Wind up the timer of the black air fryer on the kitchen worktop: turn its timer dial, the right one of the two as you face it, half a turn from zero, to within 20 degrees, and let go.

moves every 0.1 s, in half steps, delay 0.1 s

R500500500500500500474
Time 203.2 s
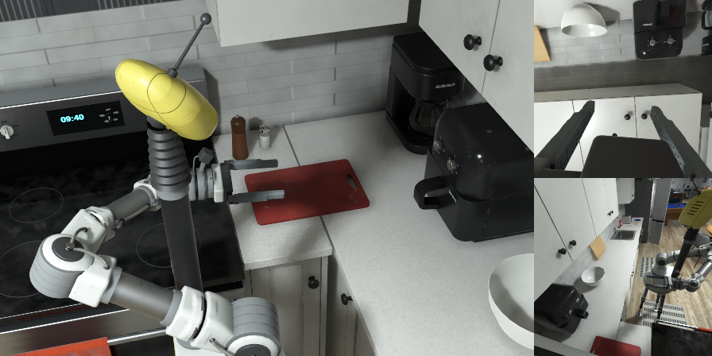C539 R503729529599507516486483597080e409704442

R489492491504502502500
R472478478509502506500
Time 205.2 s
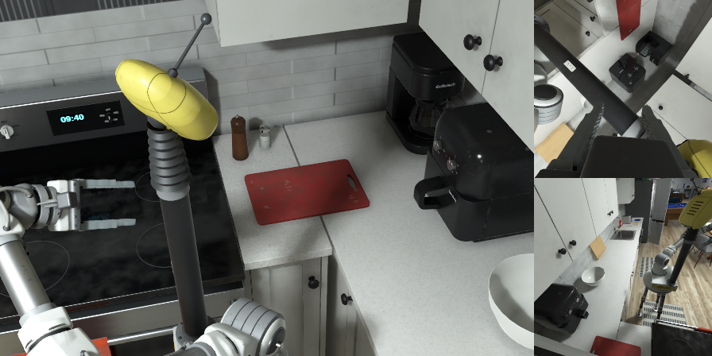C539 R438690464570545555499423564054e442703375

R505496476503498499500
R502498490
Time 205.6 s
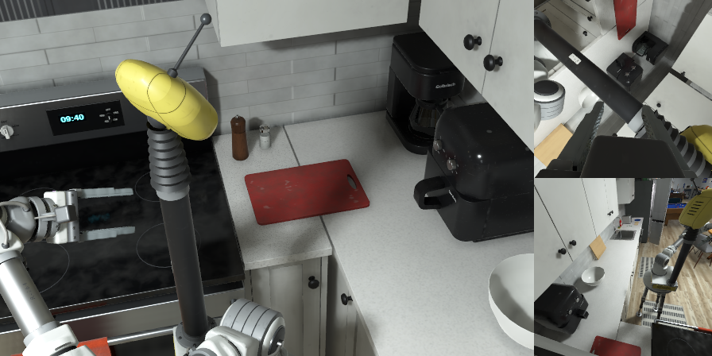C539 R439689460569543558497422562054e445706371

hold
R505498487502500501500
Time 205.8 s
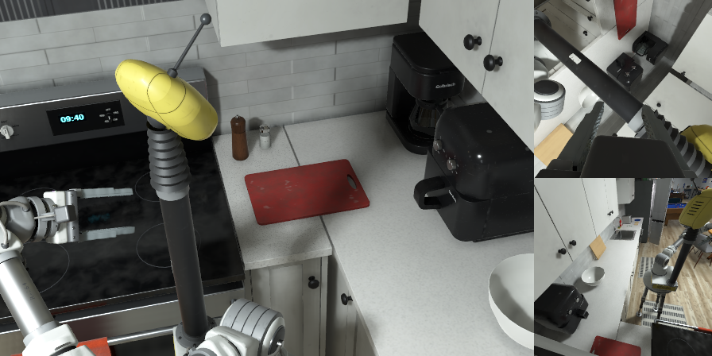C539 R439689460570543557498422562054e445706371

R513496462506498502500
R540492439509500506500
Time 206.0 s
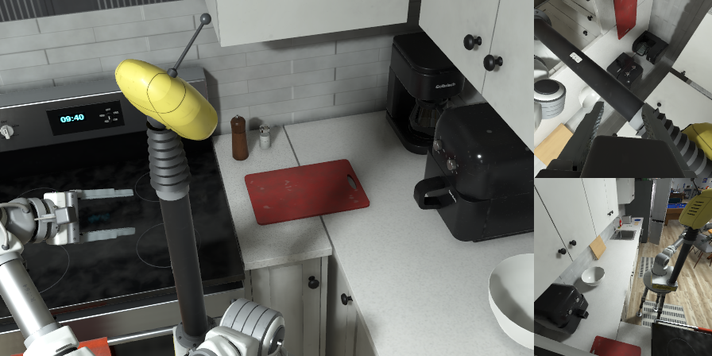C539 R439689458569543558498421561054e446707371

R571486425511502511500
R602482436510508517500
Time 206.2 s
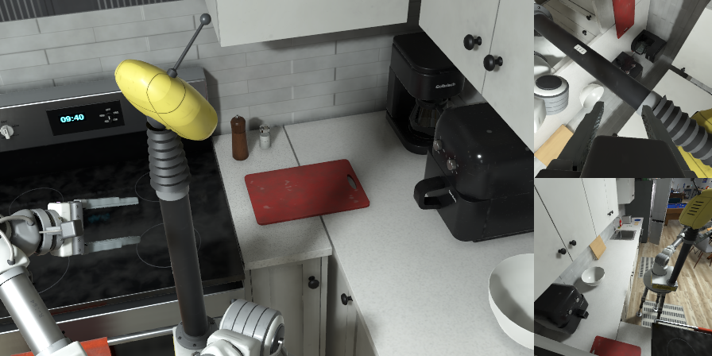C539 R444688451568543559500419558054e450709367

R619480456511512520500
R629478479511516522500
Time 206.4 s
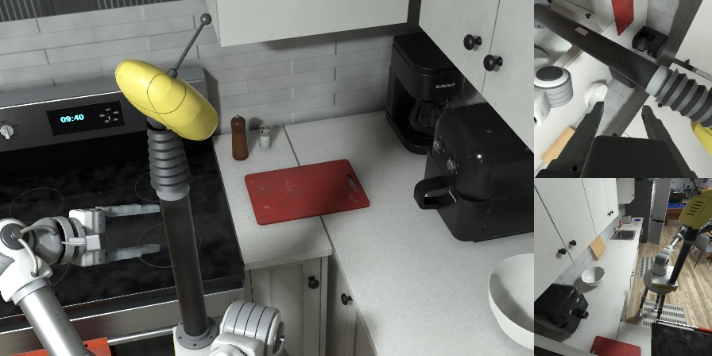C539 R455686444567545560507417555054e458712362

R633478496511516522500
R633480509510518519500
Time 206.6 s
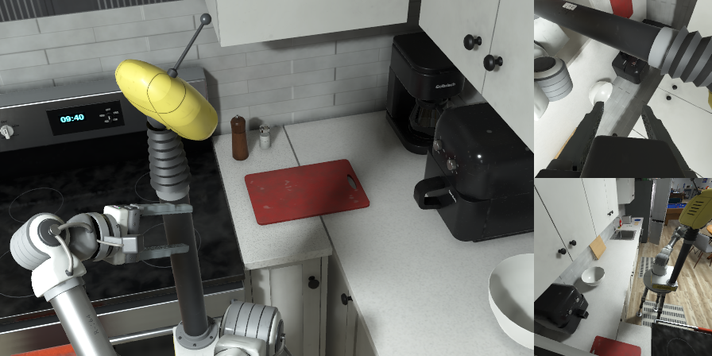C539 R469684442566548558516416551054e465713359

R632482515510518517500
R633484524509520515500
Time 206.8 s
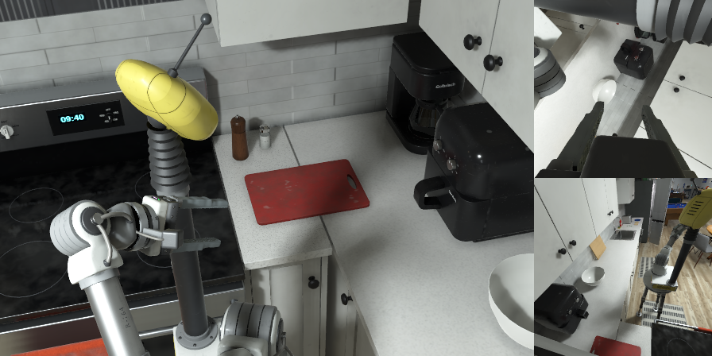C539 R483682443566551556525415547054e470712358

R635490529509520515500
R632498536506520511500
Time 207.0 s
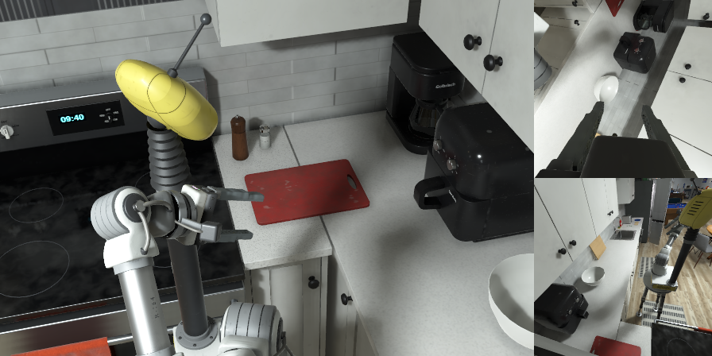C539 R497680446566553553533416542054e473710358

R629504539505520509500
R627512548502522505500
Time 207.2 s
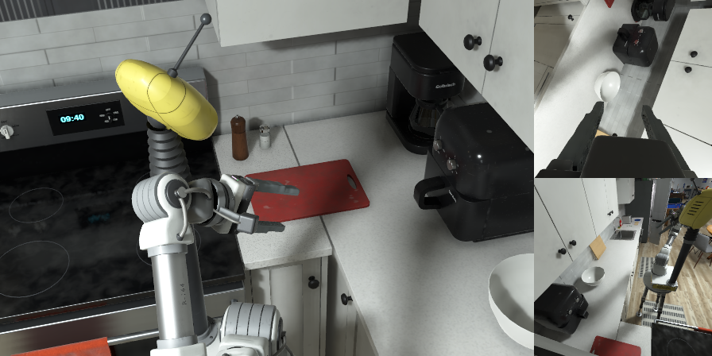C539 R510680449567555550540417538054e475708359

R623520552498520504500
R619530557494520500500
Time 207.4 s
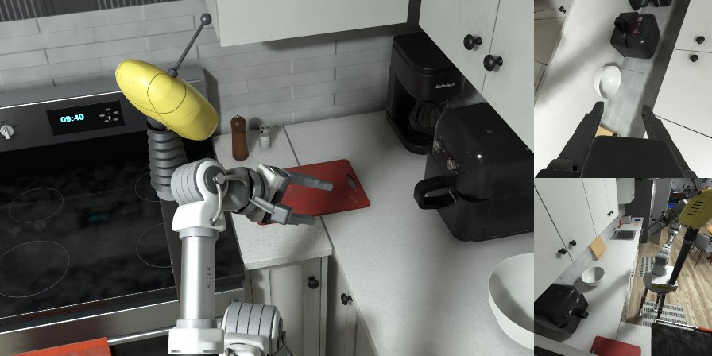C539 R523682454570556545545418535054e476704361

R615540562493520497500e503434545
R605550566490518494500e504428554
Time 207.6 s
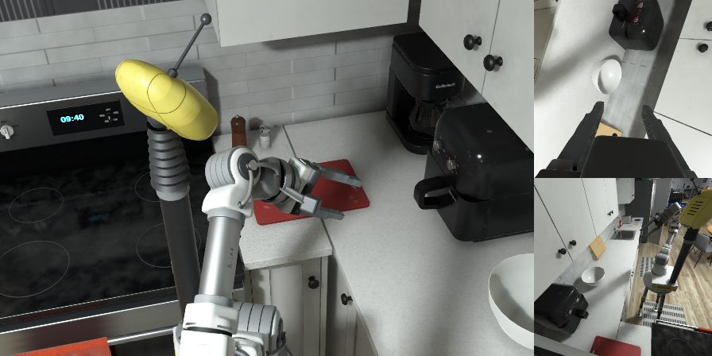C539 R536686460572558538547419534054e477697365

R597558570486516492500e503420568
R588566570480514490500e498414584
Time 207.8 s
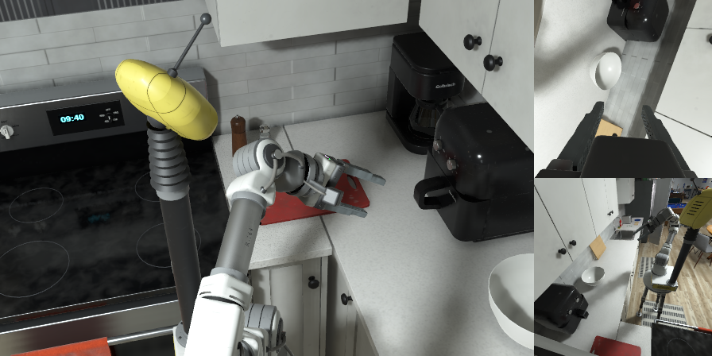C539 R546691467575558531548419534054e478690370

R576570572479514489500e501414598
R570572572478512491500
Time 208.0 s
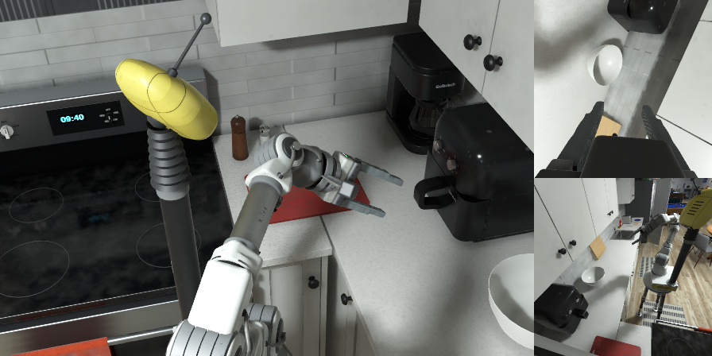C539 R555698474578558523547421538054e478681378

R564572571478510491500
R558572569477508493500
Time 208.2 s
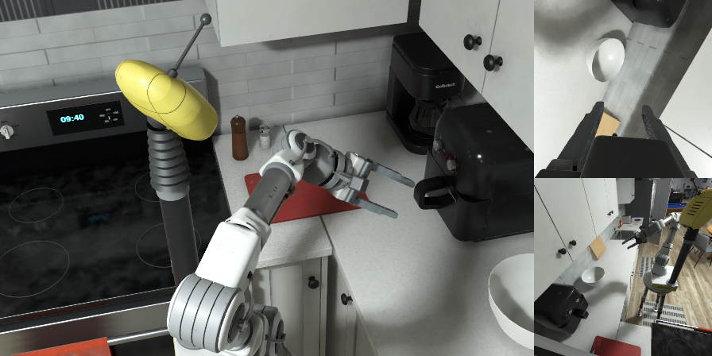C539 R562705481581557515547423542054e479673389

R554572569475506492500
R549570570475504492500
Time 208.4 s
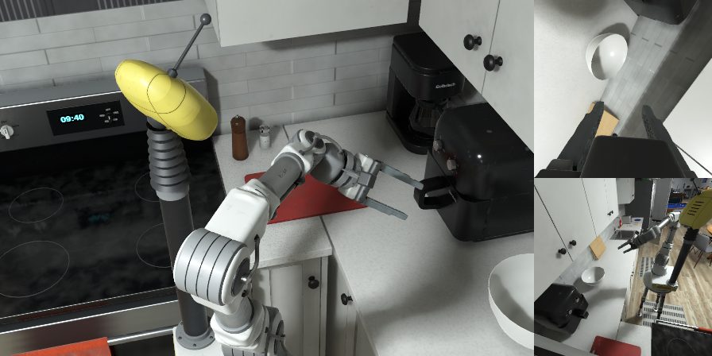C539 R568713488582556508546425548054e480665403

R545572570474504494500
R542572573474502494500
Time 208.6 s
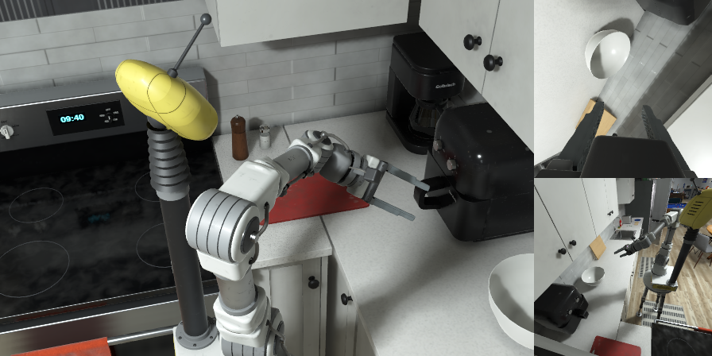C539 R573720495584554501545429554054e484660418

R539570574474500494500
R534570574473500493500
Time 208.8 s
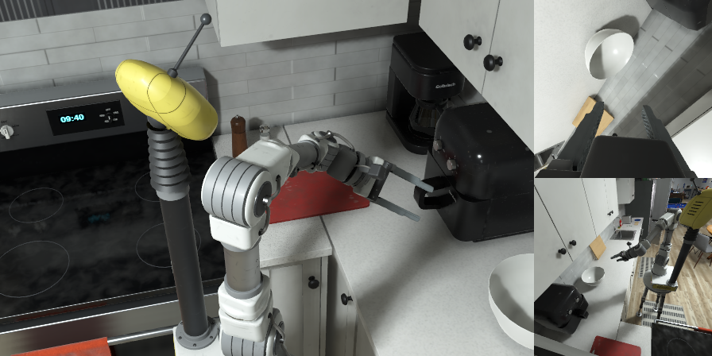C539 R577728503585552495544433560054e488657433

R534572576473498493500
R531572582471496492500
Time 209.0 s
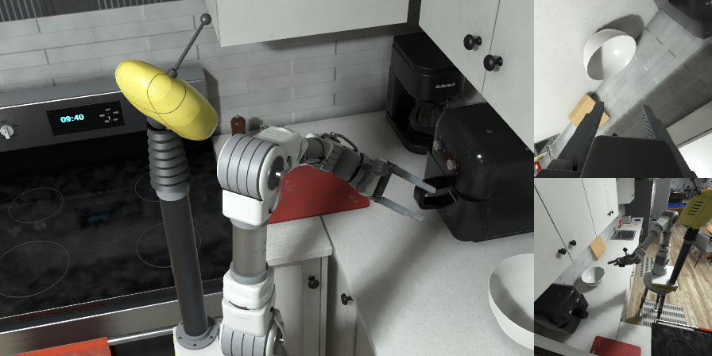C539 R581735511586550490543439566054e493657448

R531568584471492492500
R528568591471488491500e524552631
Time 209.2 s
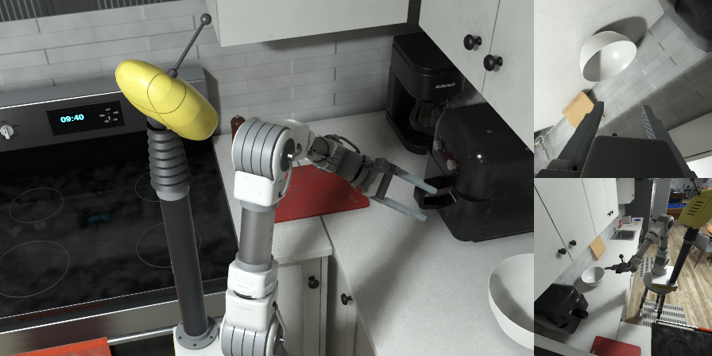C539 R584742519587546486541445573054e497661463

R527566597472486489500
R524562605474480485500
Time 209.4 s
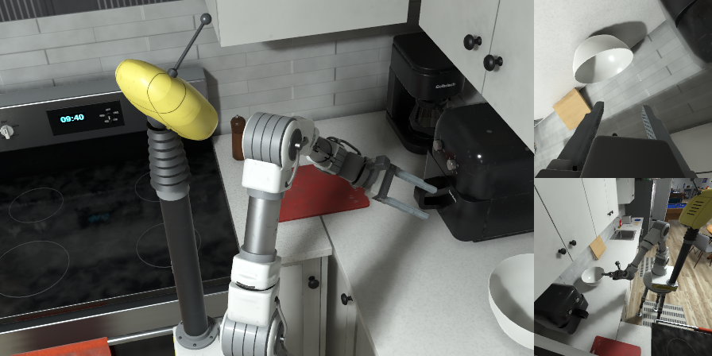C539 R588749529590542485536452580054e500666477

R523558609474476483500
R520554616474472479500
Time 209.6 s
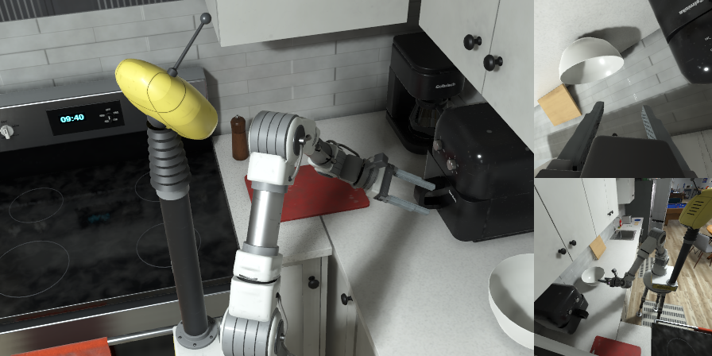C539 R590756540593536488528459587054e502673489

R518546620477468476500
R519540624481464473500
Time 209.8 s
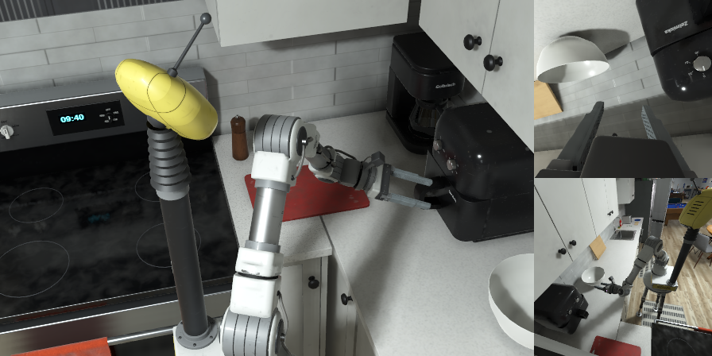C539 R592761552596528494516466592054e503681500

R520532625484462470500
R520524614488466471500
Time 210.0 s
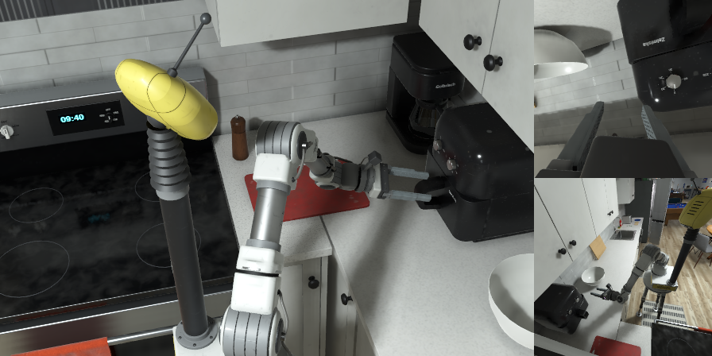C539 R595765564598518504501471596054e504690508

R522516595491472475500
R521508569493480480500
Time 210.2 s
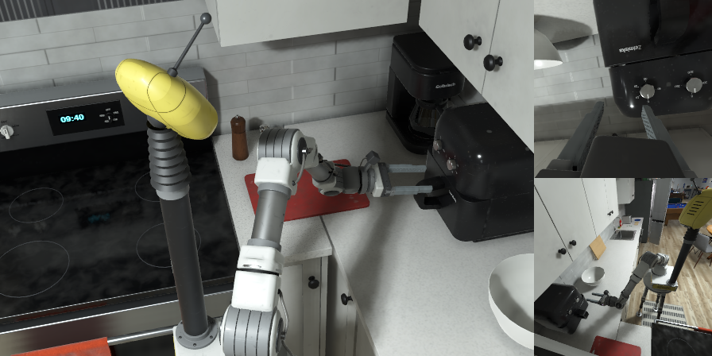C539 R597768576599509514488476596054e504699514

R518504546497488486500
R512498524499494491500
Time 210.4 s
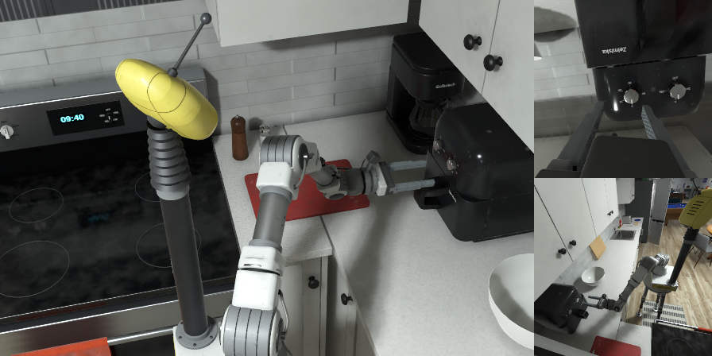C539 R599769582598503520481479596054e505706518

hold
hold
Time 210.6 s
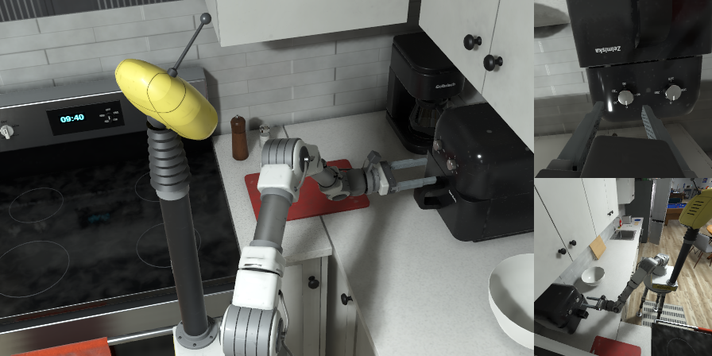C539 R600769584598500522479480596054e505709519

hold
R504500502
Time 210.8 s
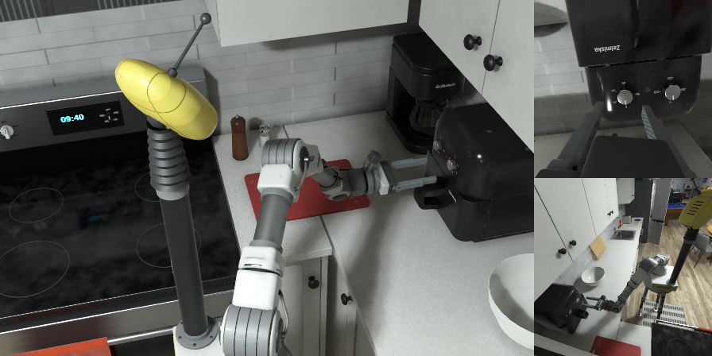C539 R600769584598500522479480596054e505709519

R517498505
R535498510
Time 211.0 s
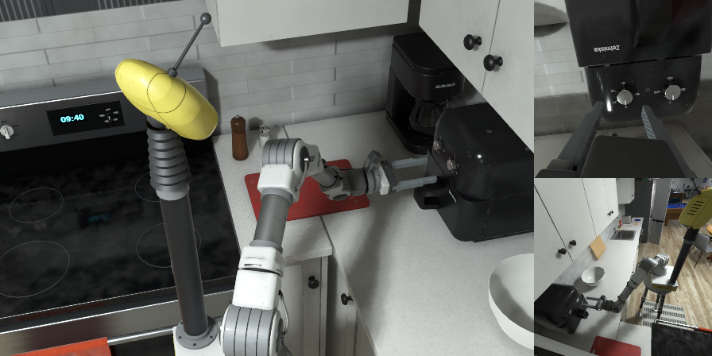C539 R601769585598500522478480596054e506709519

R546498514
R550498516500502500492
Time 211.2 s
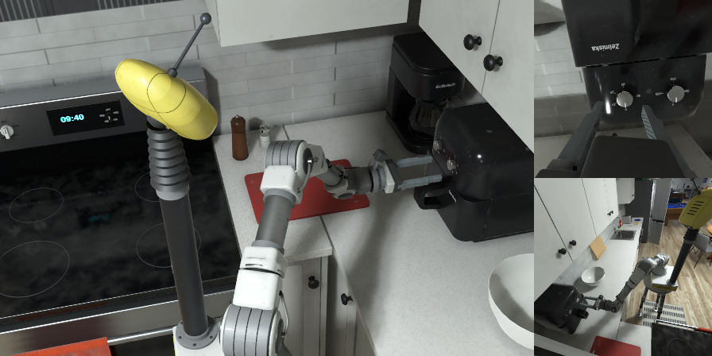C539 R605769586598500522479480596054e507710520

R544498514
R535500510
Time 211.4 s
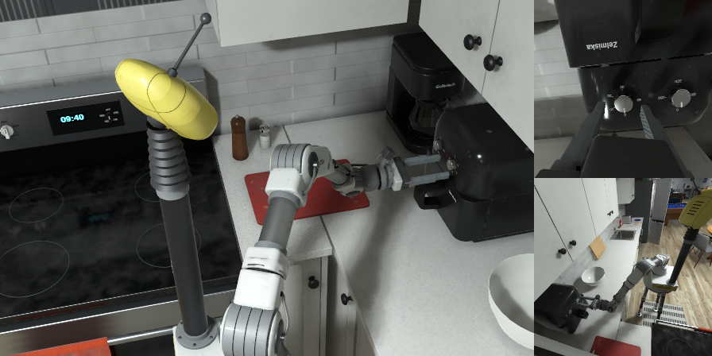C539 R610768587598500521480480596046e510713520

R526498506
R516500502
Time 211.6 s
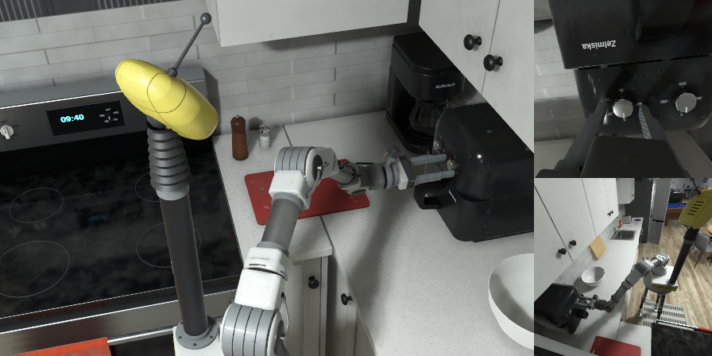C539 R613768588598500521480480596046e513715520

hold
hold
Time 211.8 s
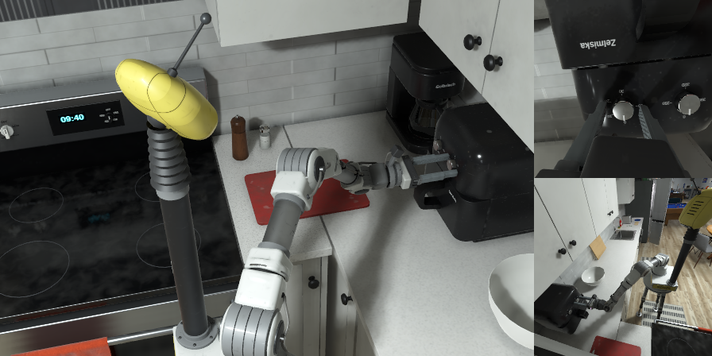C539 R615768588598500521480480596046e514716520

hold
R500498500500500500460
R500500500499500502460
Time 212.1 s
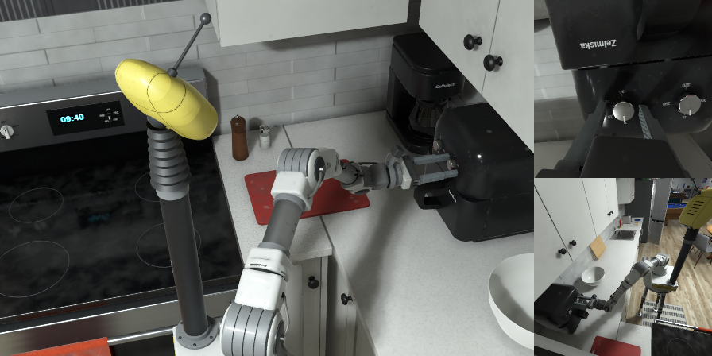C539 R615768588598500521479480596046e514716520

R500500500499500502460
R500500500500500500468
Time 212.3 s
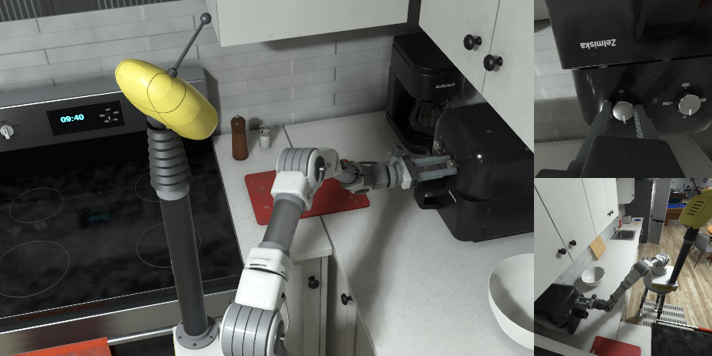C539 R615768589598501521480480596031e514716520

hold
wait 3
R500500500524500505500
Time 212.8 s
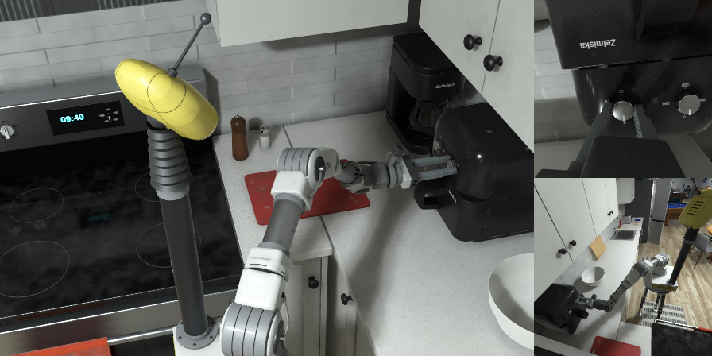C539 R615768588598500521480480596031e514716520

R500500500549500511500
R500500500578500516500
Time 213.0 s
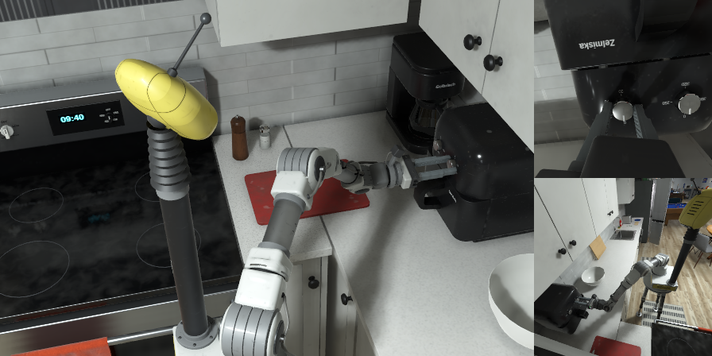C539 R615768588598500521480475595031e514715520

R500500500595500521500
R500500500605500523500
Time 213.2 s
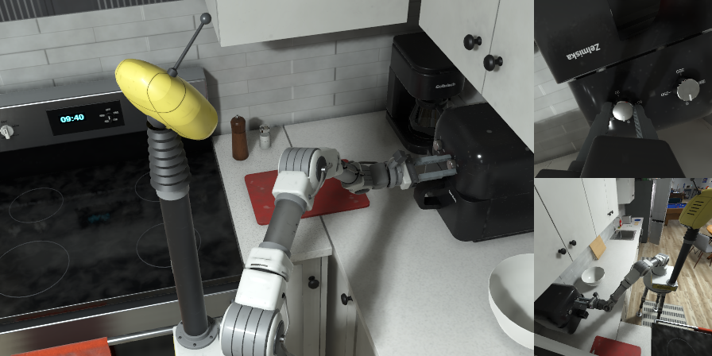C539 R615768588598500521482450585031e515715519

R500500500607502524500
R500500500607502524500
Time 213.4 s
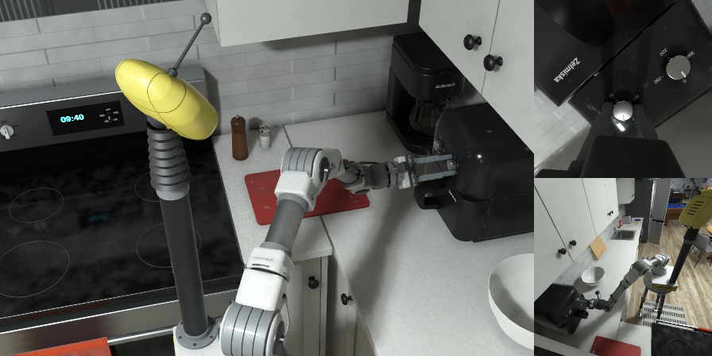C539 R615768588598500521487421560031e516715519

R500500500607502524500
R500500500607500524500
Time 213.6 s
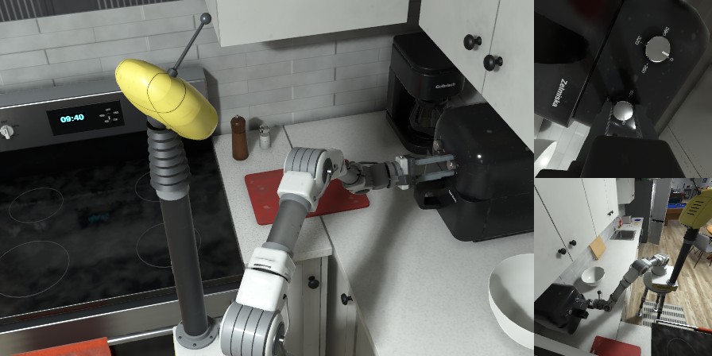C539 R615768588598500521494404527031e518715518

R500500500607500524500
R500500500607502524500
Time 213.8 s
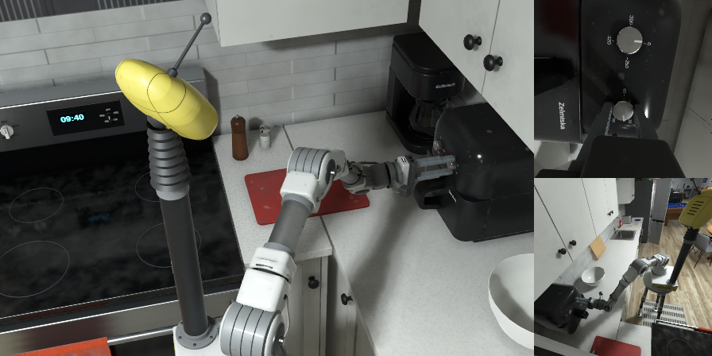C539 R615768588598500521502401490031e519714518

R500500500607502524500e522498488
R500500500607502524500
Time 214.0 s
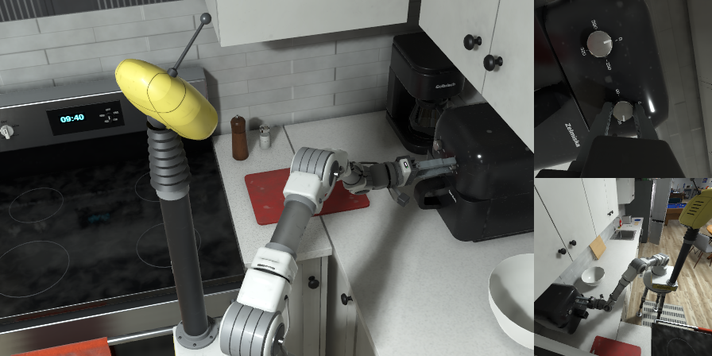C539 R615768588598500521510412453031e521714517

R500498500607500524500
R500498500609502525500
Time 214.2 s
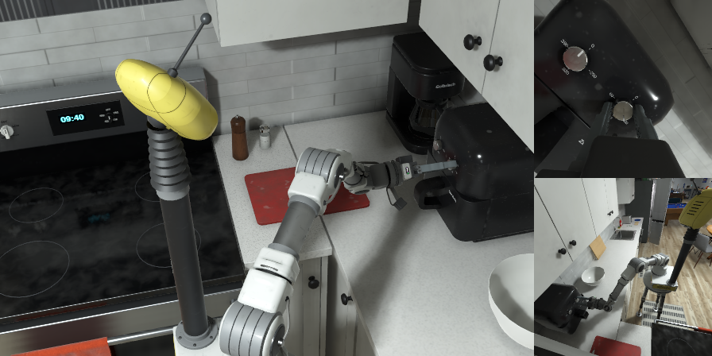C539 R615768588598500521517437424031e524714516

R500498500605502523500
R500498500589502521500
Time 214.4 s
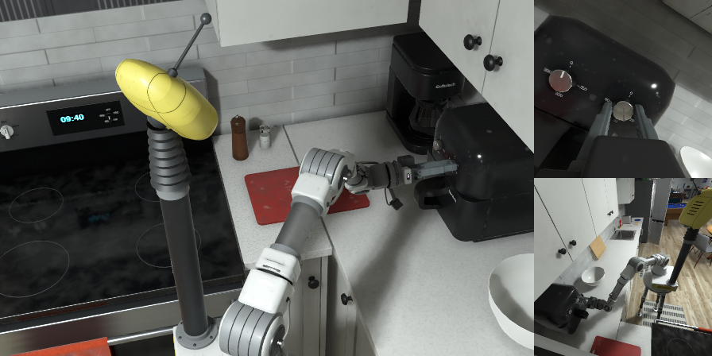C539 R615768588598500521521471407031e526714515

R500498500568502515500
R500498500537502509500
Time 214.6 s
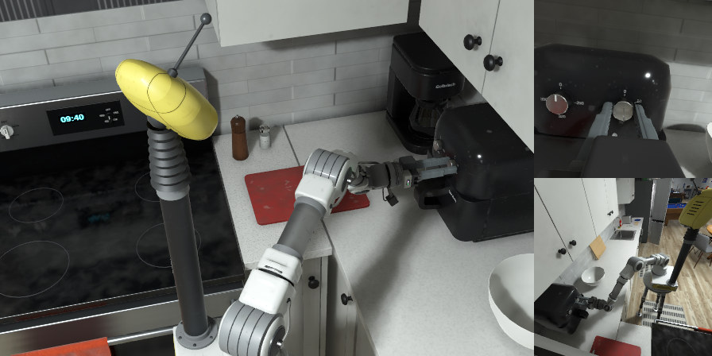C539 R615768588598500522522505402031e527714514

hold
hold
